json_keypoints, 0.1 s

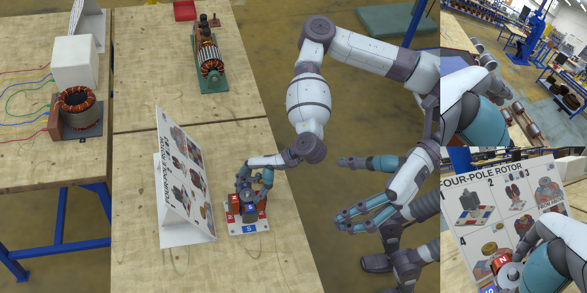R 798 23 143, 41 46 -79, 75 -66 0, 31, tips 24 23 153, 22 92 155, 9 56 79. L 667 324 577, 81 -27 -52, -30 -95 3, 119, tips 21 14 152, 30 -130 154, 6 -130 154. Base. Camera 963 770 1267, -6 -65 -76, -100 10 0
{"right": {"points": [748.5, -31.5, 237.4, 778.6, 40.2, 142.7, 816.5, 6.7, 142.8], "thumb": [23.7, 22.9, 153.1], "index": [22.3, 92.0, 154.7], "middle": [8.7, 55.8, 79.1]}, "left": {"points": [570.3, 356.6, 638.9, 646.5, 257.5, 578.8, 688.4, 389.9, 574.3], "thumb": [21.4, 13.5, 151.9], "index": [29.9, -129.6, 153.6], "middle": [5.8, -130.1, 154.5]}, "base": [0.0, 0.0, 0.000]}

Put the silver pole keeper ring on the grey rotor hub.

{"right": {"points": [749.6, -31.0, 235.7, 778.8, 41.3, 140.9, 817.2, 7.3, 140.8], "thumb": [23.7, 21.9, 153.1], "index": [22.3, 93.0, 154.7], "middle": [8.7, 55.0, 79.7]}, "left": {"points": [570.8, 356.7, 638.8, 646.9, 257.6, 578.7, 688.9, 390.0, 574.1], "thumb": [21.3, 13.5, 151.9]}, "base": [-0.1, 0.1, 0.000]}
